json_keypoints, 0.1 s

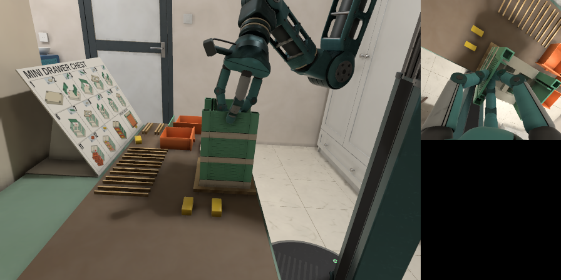R 294 283 197, 19 11 -98, 38 -92 -3, 0, tips 0 -11 151, 5 3 151, -5 3 151. Base. Camera 138 769 345, 35 -86 -38, -92 -40 5
{"arm": {"points": [270.7, 269.4, 314.5, 289.8, 291.9, 197.8, 297.4, 273.4, 197.2], "thumb": [0.0, -11.4, 151.3], "index": [5.2, 3.0, 151.2], "middle": [-5.3, 3.1, 151.3]}, "base": [0.0, 0.0, 0.000]}

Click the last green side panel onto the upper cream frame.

{"arm": {"points": [270.5, 269.3, 312.4, 284.5, 304.8, 196.1, 302.7, 260.6, 194.7], "thumb": [0.0, 12.5, 136.5], "index": [-23.7, -14.0, 125.3], "middle": [23.6, -13.9, 125.4]}, "base": [0.2, 0.0, 0.000]}
